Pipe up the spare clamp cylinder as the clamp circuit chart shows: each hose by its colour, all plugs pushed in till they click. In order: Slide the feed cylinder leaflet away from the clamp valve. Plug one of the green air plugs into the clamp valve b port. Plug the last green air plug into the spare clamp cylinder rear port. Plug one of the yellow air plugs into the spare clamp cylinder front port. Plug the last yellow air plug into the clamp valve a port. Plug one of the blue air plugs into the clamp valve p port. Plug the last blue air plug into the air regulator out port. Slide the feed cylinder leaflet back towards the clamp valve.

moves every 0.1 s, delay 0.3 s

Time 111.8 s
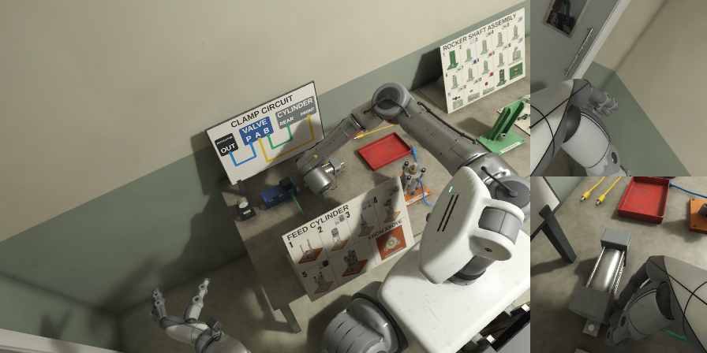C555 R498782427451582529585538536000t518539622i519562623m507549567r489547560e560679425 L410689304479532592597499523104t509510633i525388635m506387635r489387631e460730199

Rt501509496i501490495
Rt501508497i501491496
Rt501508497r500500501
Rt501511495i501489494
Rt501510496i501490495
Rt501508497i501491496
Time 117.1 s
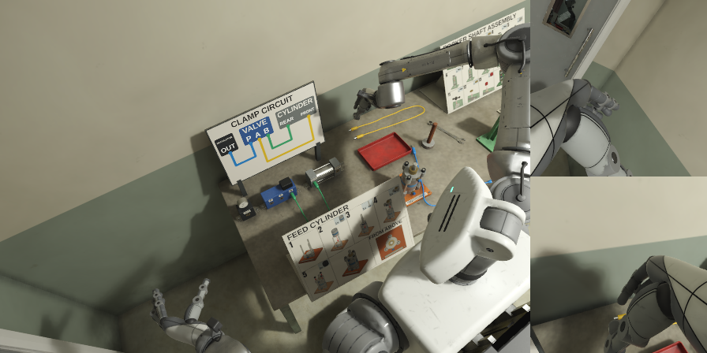C555 R544738477453588504519505598014t516530622i518572624m507547580r489543571e633648425 L410689303479532592597499523104t509510633i525388635m506387635r489387631e460730199

R522547512502494501500
R519548511
R516545510501499500500
R512539508
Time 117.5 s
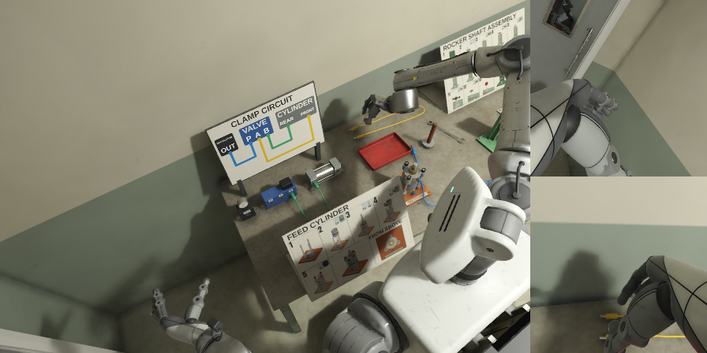C555 R555756484453588501503501600014t516530622i518572624m507547580r489543571e637657426 L410689304479532592597499523104t509510633i525388635m506387635r489387631e460730199

R508527504
R504513501
hold
hold
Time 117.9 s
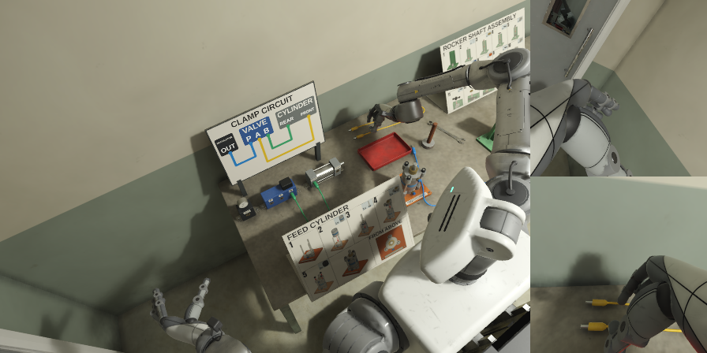C555 R562775489453588500499500600014t516530622i518572624m507547580r489543571e637671429 L410689304479532592597499523104t509510633i525388635m506387635r489387631e460730199

hold
hold
hold
R499500499
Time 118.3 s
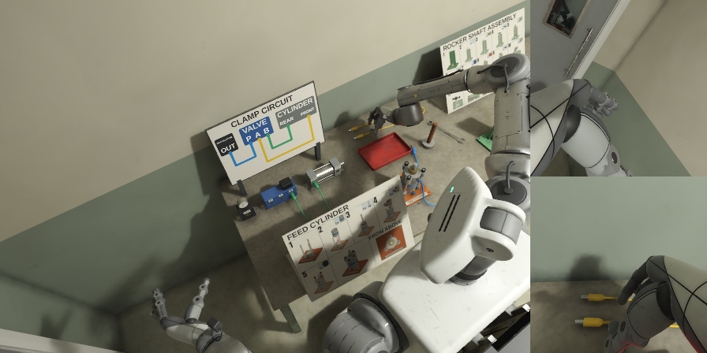C555 R562777489453588500500499600014t516530622i518572624m507547580r489543571e637672429 L410689304479532592597499523104t509510633i525388635m506387635r489387631e460730199

hold
hold
hold
R491508499
R481517499499499500500
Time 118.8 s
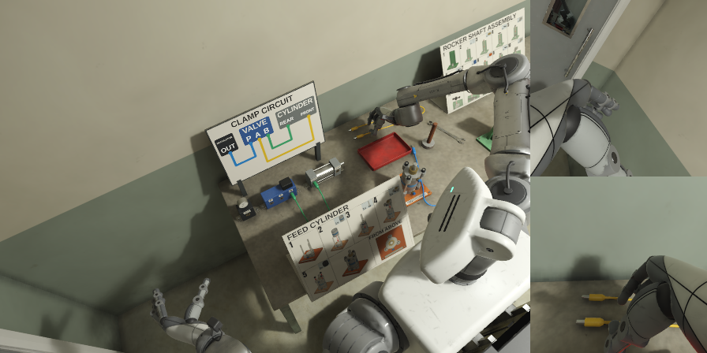C555 R562777489453588500500500600014t516530622i518572624m507547580r489543571e637673429 L410689304479532592597499523104t509510633i525388635m506387635r489387631e460730199

R478522498
R482521499
R489519499
R494515499
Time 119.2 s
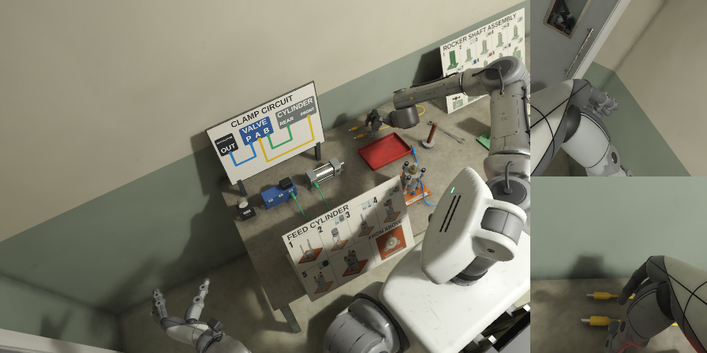C555 R557782489453588499499501600014t516530622i518572624m507547580r489543571e631677431 L410689304479532592597499523104t509510633i525388635m506387635r489387631e460730199

R497511500501500501500
R499509499
R500504499
R501501499
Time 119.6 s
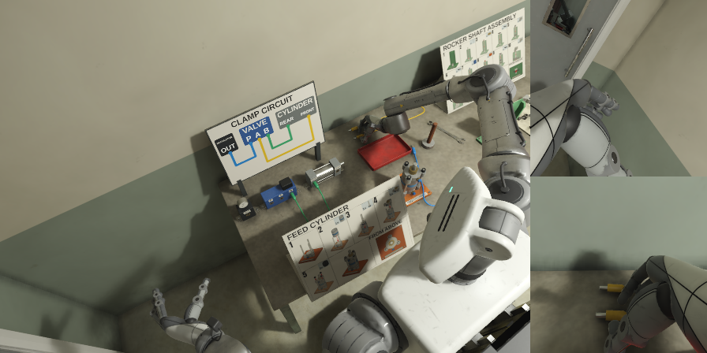C555 R552789489453588499499501600014t516530622i518572624m507547580r489543571e628683432 L410689304479532592597499523104t509510633i525388635m506387635r489387631e460730199

hold
hold
Rt500503500i500497500
Rt501504500i500495500
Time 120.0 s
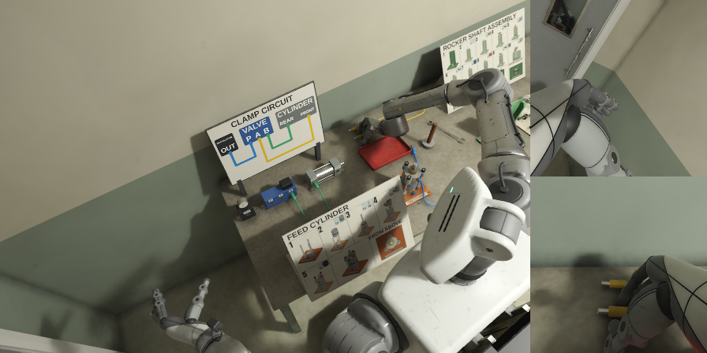C555 R552791489453588499499500600013t516530622i518572623m507547580r489543571e628686432 L410689303479532592597499523104t509510633i525388635m506387635r489387631e460730199

hold
Rt500504500i500495500
Rt501504500i501496500
Rt501504500i501496500
Rt500504500i500496500
Rt500503499i500496498m500500499
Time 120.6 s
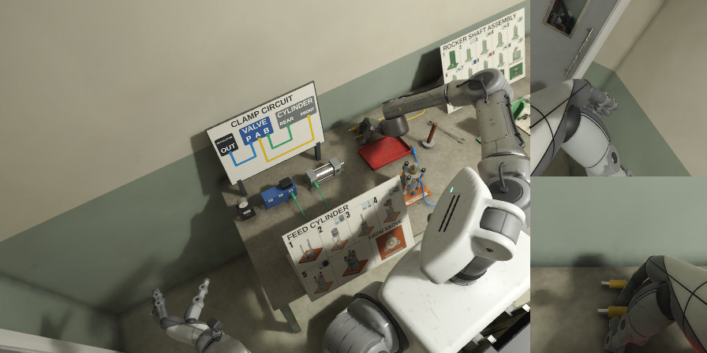C555 R552791489453588499499500600007t517534622i518567623m507547580r489543571e628686432 L410689304479532592597499523104t509510633i525388635m506387635r489387631e460730199

Rt501511496i502488494m500500497r500500498
Rt502519492i504481489m500500496r500500497
Rt501516494i503485493r500500497
Rt501510496i502491496m500500497r500500497
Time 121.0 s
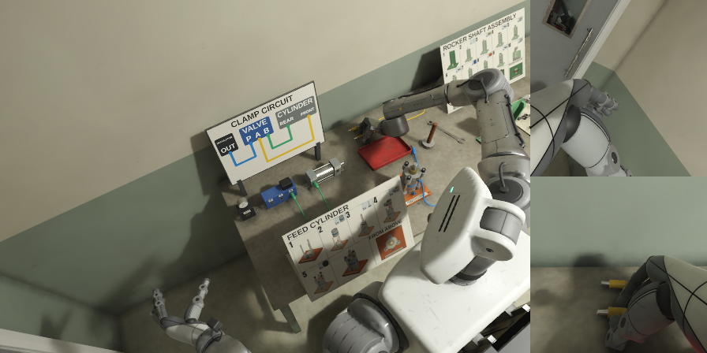C555 R552791489453588499499500600003t517537622i519565624m507547580r489543571e628686432 L410689304479532592597499523104t509510633i525388635m506387635r489387631e460730199

Rt500509497i501492497m500500497r500500497
Rt501509497m500500497r500500497
Rt501509497m500500497r500501497
R501495500
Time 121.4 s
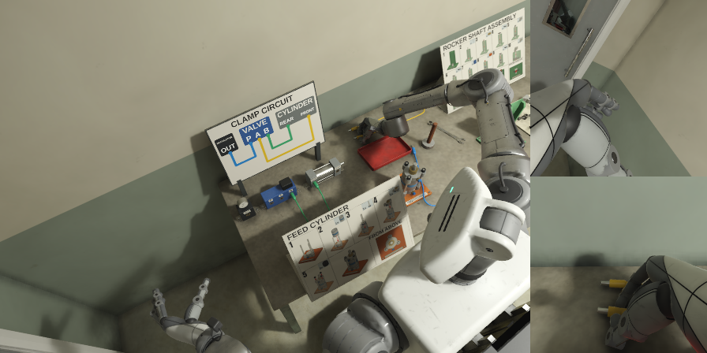C555 R552791489453588499499500600000t518538622i520563622m507547576r489543568e628686432 L410689304479532592597499523104t509510633i525388635m506387635r489387631e460730199

R501488500t501509497m500500497r500501497e496487502
R500479499t501509497m500500497r500501497e497479500
R500470498t501509497m500500497e499474500
R501460499499502500500t501509496m500501498r500501498e501466498
